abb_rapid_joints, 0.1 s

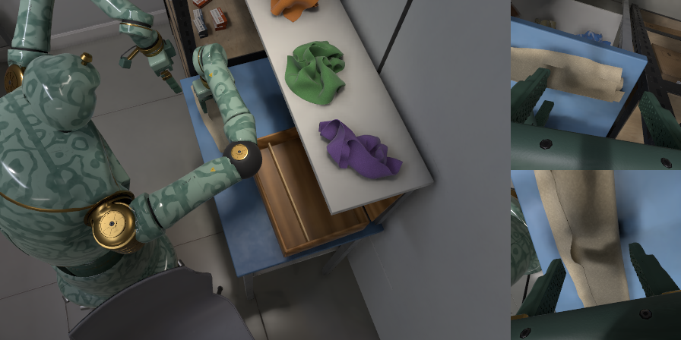R joints 118 12 -91 88 -118 110 -37, 549 -4 60, 0 0 -100, 98 -21 0, 70. L joints 154 38 -115 125 -90 75 -140, 480 109 136, 19 -17 -97, 31 94 -10, 100. Torso joints 128. Base. Camera 237 -623 1144, 23 32 -92, 80 -59 0
T_ROB_R: MoveAbsJ [117.7,12.0,-91.3,88.4,-118.2,109.9,-37.0], vmax, fine, tool0;
T_ROB_R: g_MoveTo 70.1;
T_ROB_L: MoveAbsJ [153.5,37.7,-114.9,124.6,-90.1,74.9,-139.9], vmax, fine, tool0;
T_ROB_L: g_MoveTo 100.2;
Set_torso [128.5];
Set_base [0.0,0.0,0.0];

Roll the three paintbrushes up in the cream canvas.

T_ROB_R: MoveAbsJ [115.9,11.3,-92.2,86.1,-118.9,108.2,-37.8], vmax, fine, tool0;
T_ROB_R: g_MoveTo 64.1;
T_ROB_L: MoveAbsJ [153.5,37.7,-114.9,124.5,-90.1,74.9,-140.0], vmax, fine, tool0;
